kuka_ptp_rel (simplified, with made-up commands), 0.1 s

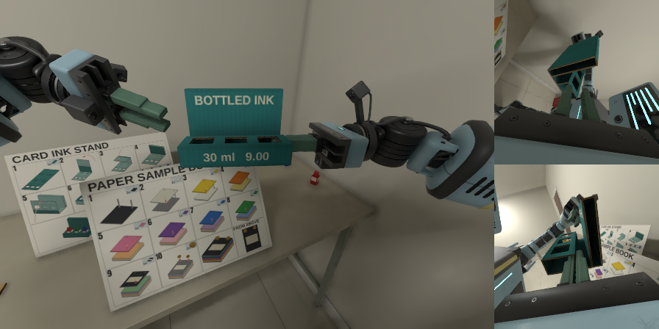R joints 121 54 -87 107 -2 38 106, 479 -72 375, -1 100 1, 100 2 -9, 2. L joints 128 47 -79 87 -19 72 5, 480 117 422, -22 -93 -30, -48 -16 86, 18. Torso joints 429. Base. Head -3 30. Camera 192 -5 503, 86 -5 -51, -5 -100 0

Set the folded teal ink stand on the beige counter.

R: PTP_REL {A1 0.12, A2 -0.02, A3 0.00, A4 0.01, A5 -0.02, A6 -0.03, A7 0.08}
R: GRIP(0.5)
L: PTP_REL {A1 2.12, A2 -2.64, A3 -0.05, A4 -3.65, A5 -1.94, A6 3.70, A7 -3.41}
